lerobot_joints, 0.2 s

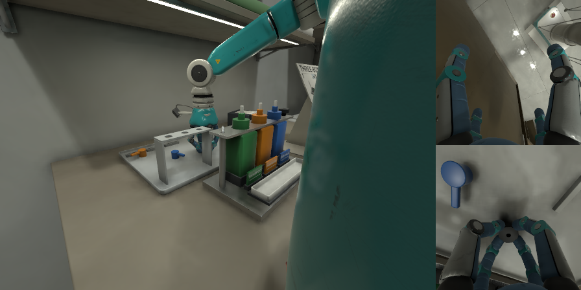R joints 82 88 -106 98 -80 59 -38, 414 -496 22, 0 -1 -100, -51 -86 1, 21, tips 0 -16 123, 17 0 123, 0 18 123, -18 0 123. L joints 84 96 -58 114 -66 103 -48, 359 397 278, 0 0 -100, 0 -100 0, 126, tips 0 73 123, 73 0 123, 0 -73 123, -73 0 123. Torso joints 479. Base. Head -60 20. Camera 123 -80 223, 47 -81 -35, -86 -51 0
{"right_j1.pos": 81.7, "right_j2.pos": 88.0, "right_j3.pos": -105.7, "right_j4.pos": 97.9, "right_j5.pos": -79.7, "right_j6.pos": 59.2, "right_j7.pos": -38.1, "right_grip.pos": 17, "right_thumb_x.pos": 0.0, "right_thumb_y.pos": -16.0, "right_thumb_z.pos": 122.8, "right_index_x.pos": 16.7, "right_index_y.pos": 0.0, "right_index_z.pos": 123.1, "right_middle_x.pos": 0.0, "right_middle_y.pos": 18.3, "right_middle_z.pos": 123.0, "right_ring_x.pos": -17.7, "right_ring_y.pos": 0.0, "right_ring_z.pos": 122.8, "left_j1.pos": 84.2, "left_j2.pos": 95.6, "left_j3.pos": -58.1, "left_j4.pos": 113.9, "left_j5.pos": -66.4, "left_j6.pos": 102.7, "left_j7.pos": -48.3, "left_grip.pos": 100, "left_thumb_x.pos": 0.0, "left_thumb_y.pos": 72.7, "left_thumb_z.pos": 123.1, "left_index_x.pos": 72.8, "left_index_y.pos": 0.0, "left_index_z.pos": 123.1, "left_middle_x.pos": 0.0, "left_middle_y.pos": -72.8, "left_middle_z.pos": 123.1, "left_ring_x.pos": -72.8, "left_ring_y.pos": 0.0, "left_ring_z.pos": 123.1, "t1.pos": 479.1, "forward.pos": 0.0, "left.pos": 0.0, "turn_left.pos": 0.0, "pan.pos": -59.5, "tilt.pos": 20.5}

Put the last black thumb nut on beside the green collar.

{"right_j1.pos": 83.0, "right_j2.pos": 90.0, "right_j3.pos": -105.1, "right_j4.pos": 100.6, "right_j5.pos": -81.6, "right_j6.pos": 59.7, "right_j7.pos": -38.8, "right_grip.pos": 5, "right_thumb_x.pos": 0.0, "right_thumb_y.pos": -4.6, "right_thumb_z.pos": 117.4, "right_index_x.pos": -1.6, "right_index_y.pos": 0.0, "right_index_z.pos": 114.0, "right_middle_x.pos": 0.0, "right_middle_y.pos": -0.2, "right_middle_z.pos": 114.1, "right_ring_x.pos": -1.5, "right_ring_y.pos": 0.0, "right_ring_z.pos": 114.7, "left_j1.pos": 84.1, "left_j2.pos": 95.8, "left_j3.pos": -58.1, "left_j4.pos": 114.0, "left_j5.pos": -66.4, "left_j6.pos": 102.6, "left_j7.pos": -48.4, "left_grip.pos": 100, "left_thumb_x.pos": 0.0, "left_thumb_y.pos": 72.7, "left_thumb_z.pos": 123.1, "left_index_x.pos": 72.8, "left_index_y.pos": 0.0, "left_index_z.pos": 123.1, "left_middle_x.pos": 0.0, "left_middle_y.pos": -72.8, "left_middle_z.pos": 123.1, "left_ring_x.pos": -72.8, "left_ring_y.pos": 0.0, "left_ring_z.pos": 123.1, "t1.pos": 479.1, "forward.pos": -0.1, "left.pos": 0.0, "turn_left.pos": 0.0, "pan.pos": -59.5, "tilt.pos": 20.5}
